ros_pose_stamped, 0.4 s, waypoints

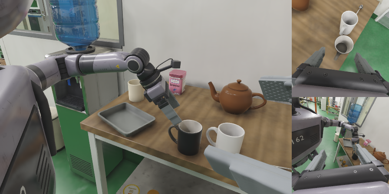R 378 -72 374, -31 91 -27, 82 40 41, 94. L 484 333 140, 54 -22 -82, -36 -93 1, 94. Camera 232 -209 488, 24 86 -44, 96 -27 -1
right_pose: {position: {x: 0.3776, y: -0.0715, z: 0.3741}, orientation: {x: -0.310, y: -0.735, z: -0.449, w: 0.403}}
right_gripper: {position: 0.0940}
left_pose: {position: {x: 0.4842, y: 0.3331, z: 0.1403}, orientation: {x: 0.937, y: -0.172, z: 0.298, w: 0.060}}
left_gripper: {position: 0.0940}

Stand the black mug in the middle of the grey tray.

right_pose: {position: {x: 0.3775, y: -0.0714, z: 0.3741}, orientation: {x: -0.311, y: -0.735, z: -0.449, w: 0.402}}
left_pose: {position: {x: 0.5325, y: 0.3012, z: 0.0687}, orientation: {x: 0.937, y: -0.172, z: 0.298, w: 0.061}}
